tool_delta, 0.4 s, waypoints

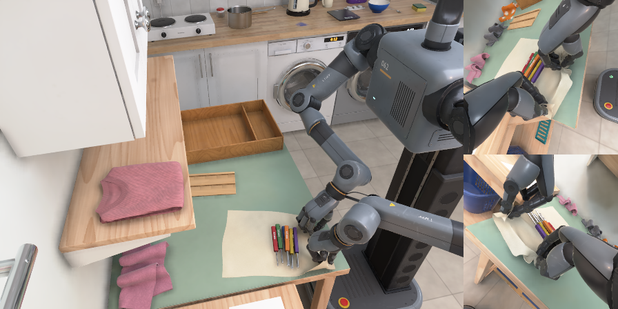R 230 865 644, -2 100 -1, -93 -3 -38, 1, tips 19 46 116, 25 60 121, 6 67 122, -15 70 121. L 235 839 524, 22 97 -11, 83 -24 -51, 0, tips 16 -37 125, 24 -50 125, 6 -50 126, -14 -42 56. Base. Camera 1699, -3 64 77, 100 5 0

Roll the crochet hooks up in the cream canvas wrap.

R500502502500500500506t499491505i500501502m500498501r501493500 L500500500t503478492i499511495m500510495r500500501 B500500500
